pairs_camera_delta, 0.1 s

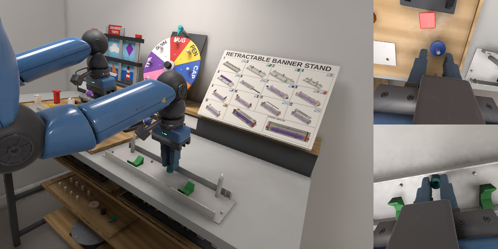R -46 109 614, -4 88 47, 82 30 -49, 18. L -285 -46 751, -5 89 46, 81 30 -50, 30. Base. Camera 1258, 15 -94 -32

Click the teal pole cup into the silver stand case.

R: position x=-2 y=+11 z=+4 rotation rx=-0.2 ry=-0.2 rz=+0.1 grip=-9 | L: position x=+1 y=+0 z=+1 rotation rx=-0.1 ry=+0.0 rz=+0.1 | base forward=+0 left=+0 turn_left=+0.0
